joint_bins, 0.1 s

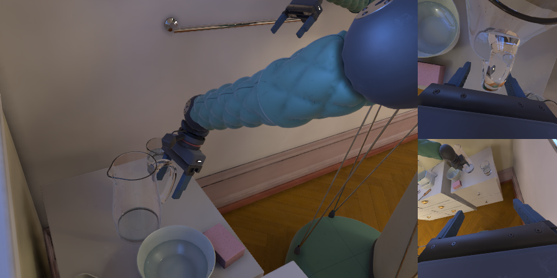R joints 22 46 -54 137 -137 55 17, 503 -17 376, 30 69 -66, 83 -52 -18, 110. L joints 40 67 -83 100 -148 66 119, 604 575 105, 20 41 -89, 90 -44 0, 71. Torso joints 945. Camera 285 1101 684, 31 -76 -57, -90 -43 8

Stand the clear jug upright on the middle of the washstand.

128 128 128 128 128 128 128 255 129 130 129 132 129 131 128 185 128
